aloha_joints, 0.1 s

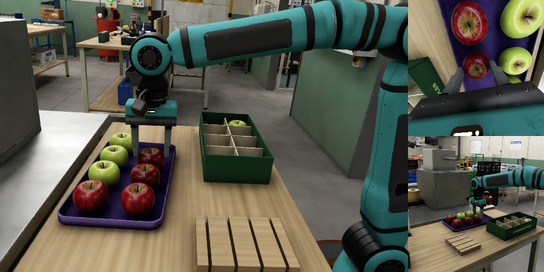R joints -3 4 99 0 76 87, 697 29 920, 0 0 -100, 99 10 0, 60. Camera 591 675 1238, -2 -92 -39, -100 -1 8
[-0.047, 0.076, 1.729, -0.004, 1.334, 1.514, 0.54]

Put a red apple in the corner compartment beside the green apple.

[-0.047, 0.069, 1.676, -0.004, 1.394, 1.513, 0.53]
